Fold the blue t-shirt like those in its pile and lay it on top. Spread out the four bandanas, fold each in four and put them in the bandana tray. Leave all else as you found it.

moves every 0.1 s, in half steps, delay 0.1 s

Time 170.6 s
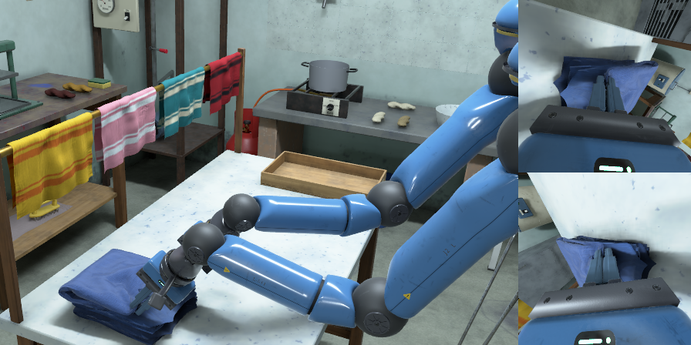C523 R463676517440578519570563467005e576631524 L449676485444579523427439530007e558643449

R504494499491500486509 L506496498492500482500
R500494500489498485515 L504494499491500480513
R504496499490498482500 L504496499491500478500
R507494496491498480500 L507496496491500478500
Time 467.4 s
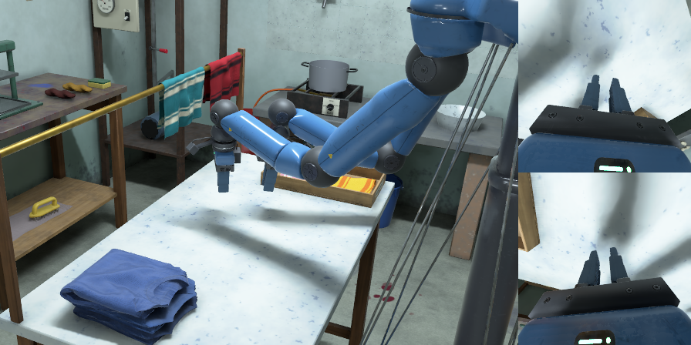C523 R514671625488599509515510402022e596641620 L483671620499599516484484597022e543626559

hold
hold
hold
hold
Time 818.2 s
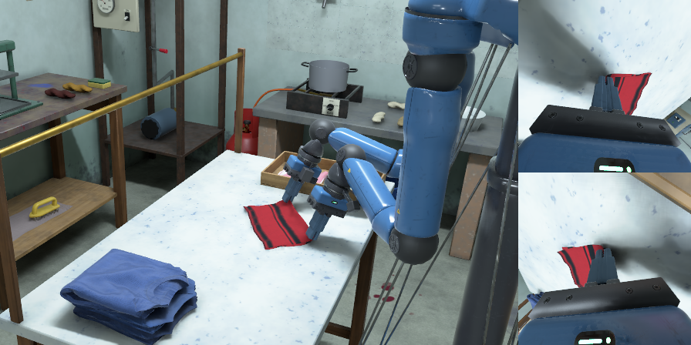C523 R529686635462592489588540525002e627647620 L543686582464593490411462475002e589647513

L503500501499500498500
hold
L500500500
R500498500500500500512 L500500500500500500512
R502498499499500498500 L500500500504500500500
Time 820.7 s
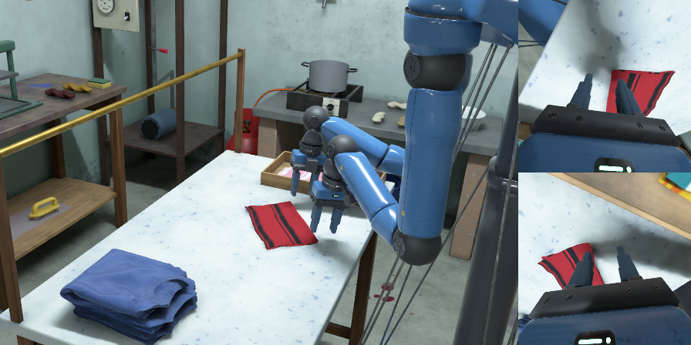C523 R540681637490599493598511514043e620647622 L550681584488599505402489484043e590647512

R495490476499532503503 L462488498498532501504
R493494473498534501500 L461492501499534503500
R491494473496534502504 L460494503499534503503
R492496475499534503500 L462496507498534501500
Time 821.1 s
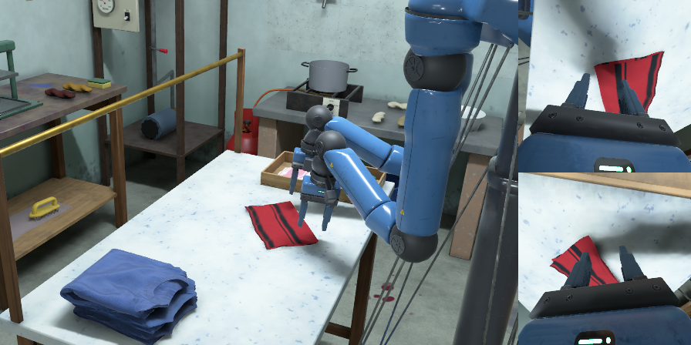C523 R539679632486599494599513489052e622647621 L542679584489599507401488509052e589647516

R495498476498532501503 L464496508498532501503
R497498477497530499500 L468498511499530503500
R499500481496530500503 L469500513498530501503
R499502483495532498500 L469500513497532499500
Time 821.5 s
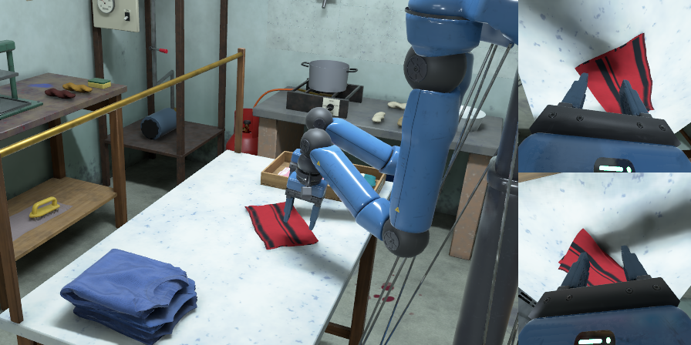C523 R538679626484599497593513465059e622647620 L534678586490599509407488534058e586647521

R499502483495532498503 L467500514498532501503
R499502483495530498500 L467502514498532501500
R501502482494530496500 L467502514497532499500
R501502482496530495500 L469502515497532497500
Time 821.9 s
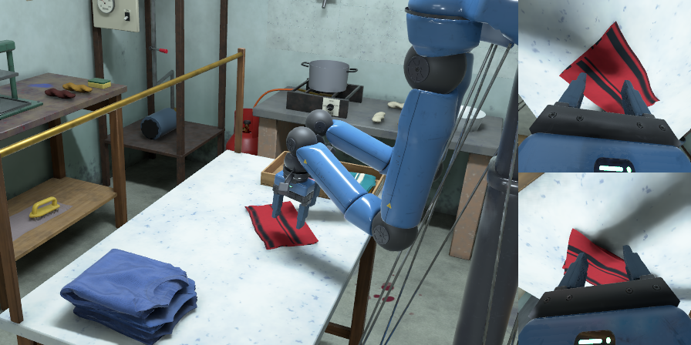C523 R538679622485599497581510443065e622647620 L527679589493599509418489556064e581647527

R503504481497530497504 L469504515497530497504
R503504481497530497500 L469504513497530499500
R502502480497530497500 L470502512497530499500
R502504478497530497500 L474504515498530496500
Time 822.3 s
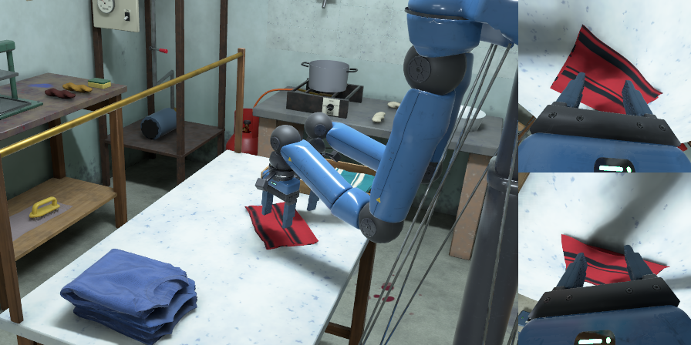C523 R538680618487599497566506425069e622647620 L520680592497600508434492575068e574646533

R502506478498530494500 L476506516498530496500
R502506478498530494500 L477508518497530497500
R501508476498530494500 L478508520496530495500
R504508477499526492500 L480508519496528495500
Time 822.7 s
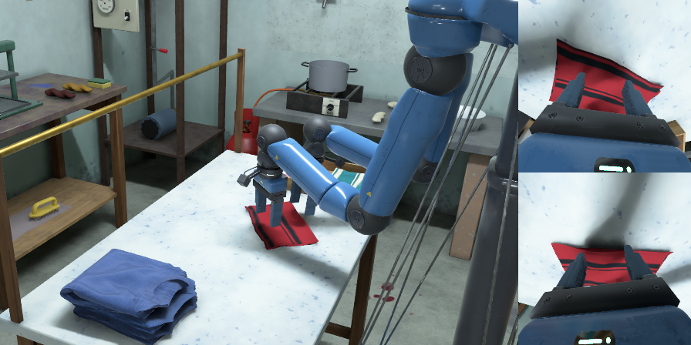C523 R538681613490599498546503411069e621647619 L514681595502600506453495588068e568644538

R502506480500522494500 L483508518497524497500
R502504484498518496500 L490506513498518496500
R502504488498512496500 L495502509499512498500
L496500506500506500500
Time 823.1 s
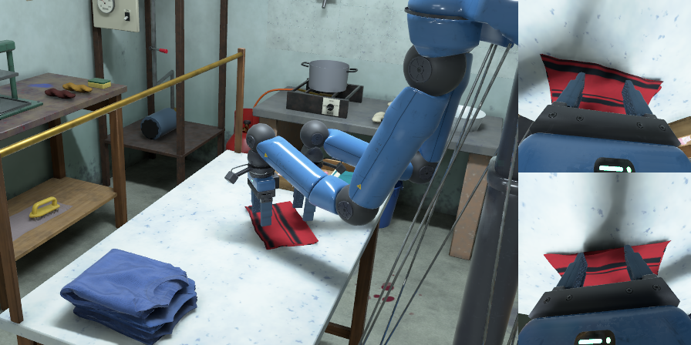C523 R539683609494600499529501404069e619647619 L510683599506600503471499596068e563641543

L499500503
R500500500500500500500
hold
hold
R498500501 L502502499
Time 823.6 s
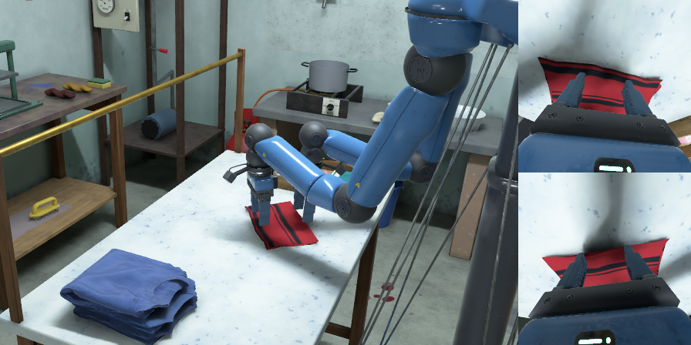C523 R539683608495600499527500404069e618647619 L510683600506600502473499596068e562641544

R496504500500500500497 L503504501500500500497
R494508500500500500497 L503506501
R492508501 L504508500499500498500
R491510499 L504512500
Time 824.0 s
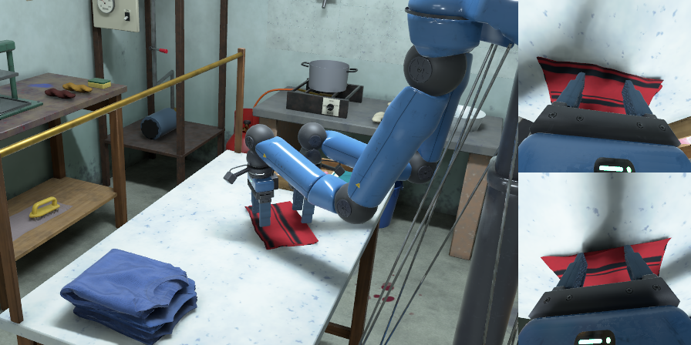C523 R538684608495600499527500404069e617647619 L510684600506600502473499596068e562641544

R493514499 L505514502
R496514500 L504514500
R498514501500500500497 L502514499
R500514500 L500514500
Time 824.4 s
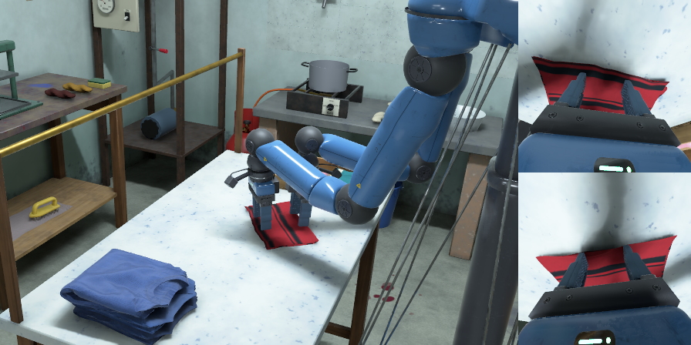C523 R536687608495600499527500404062e617647618 L511687600507600502473500596065e563641543

R500512500 L500512500
R500510500 L500510500
R500508500 L500508500500500500497
hold
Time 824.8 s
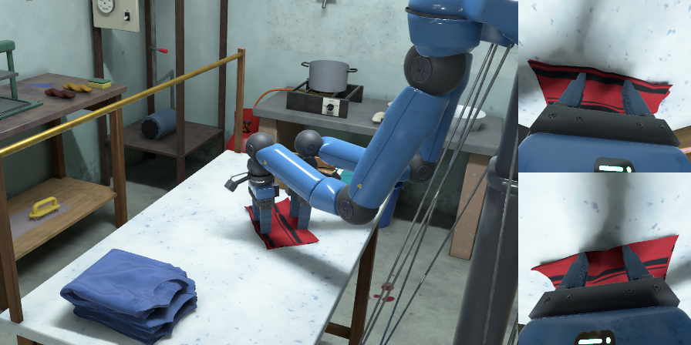C523 R536689608495600499527500404062e617647618 L511689600507600502473500596065e563641543

R500508500500500500503
R500508500500500500503 L500508500502500499509
R500508500500500500503
R500508500500500500503 L500508500499500498500
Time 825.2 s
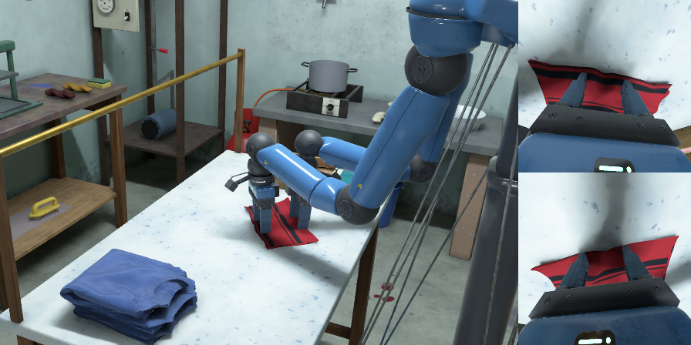C523 R536689608495600498527500404062e617647619 L511689600507600502473500596063e563641543

R500508500500500500503
hold
hold
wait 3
R500508500499500498494 L500508500502500499495
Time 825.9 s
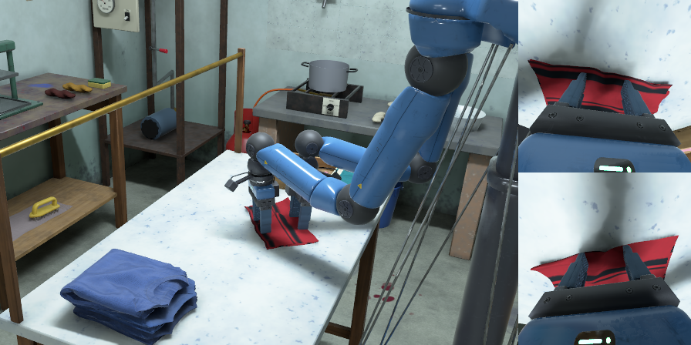C523 R536689608495600498527500404065e617647619 L511689600507600502473500596064e563641543

hold
L500508500499500498500
R500508500500500500500 L500508500
hold
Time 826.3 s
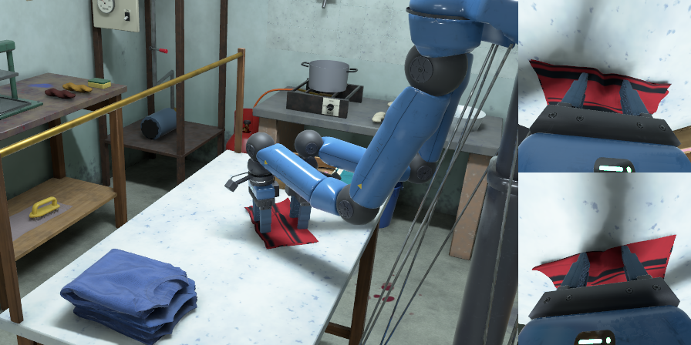C523 R536689608495600499527500404059e617647618 L511689600507600502473500596059e563641543

hold
R501508502500500500497 L500508500502500499496
hold
hold
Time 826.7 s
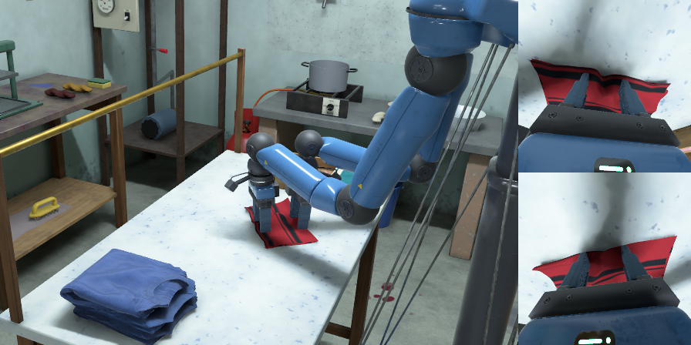C523 R536689608495600499527500404058e617647618 L511689600507600502473499596055e563641543

L500508500499500498500
R500508500500500500495 L500508500499500498496
hold
hold
